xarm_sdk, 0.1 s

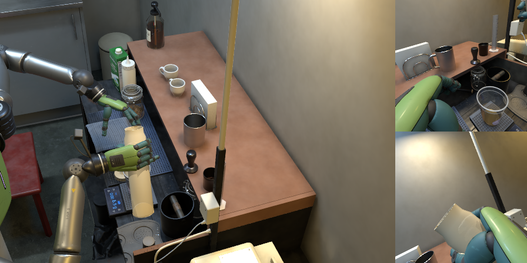R 527 192 1239, 45 84 -29, 85 -30 43, 13, tips 17 24 121, 22 58 121, 4 47 123, -12 50 119, -28 88 110. L 396 392 1091, 22 -48 -85, -98 -14 -17, 96, tips 15 12 123, 21 -106 124, 4 -106 125, -13 -106 121, -28 -105 102. Camera 756 -840 2243, -5 74 -67, 99 10 3
right.set_servo_cartesian([526.5, 192.1, 1239.4, 124.1, -58.3, 122.2])
right.set_gripper_position(119)
right.move_thumb(16.8, 23.7, 120.6)
right.move_index(22.0, 57.6, 120.9)
right.move_middle(4.1, 46.6, 123.0)
right.move_ring(-11.8, 50.5, 119.1)
right.move_little(-27.8, 87.6, 109.8)
left.set_servo_cartesian([396.0, 392.4, 1091.3, -168.7, -29.6, -87.5])
left.set_gripper_position(850)
left.move_thumb(15.0, 12.5, 122.7)
left.move_index(21.3, -106.0, 124.1)
left.move_middle(3.7, -105.8, 125.2)
left.move_ring(-13.0, -106.5, 121.2)
left.move_little(-28.3, -104.5, 101.9)

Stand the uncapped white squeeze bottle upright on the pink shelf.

right.set_servo_cartesian([530.6, 182.8, 1268.1, 118.8, -66.5, 128.4])
right.set_gripper_position(0)
right.move_thumb(22.9, 76.8, 92.6)
right.move_index(19.5, 36.3, 112.0)
right.move_middle(6.0, 31.4, 114.5)
right.move_ring(-11.6, 48.3, 118.2)
right.move_little(-27.4, 87.3, 110.1)
left.set_servo_cartesian([405.6, 370.9, 1110.2, -172.9, -36.1, -79.2])
left.move_thumb(15.2, 12.6, 122.7)
left.move_index(21.2, -105.8, 123.7)
left.move_middle(3.7, -106.0, 125.2)
left.move_ring(-13.0, -106.5, 121.1)
left.move_little(-28.1, -105.0, 102.6)
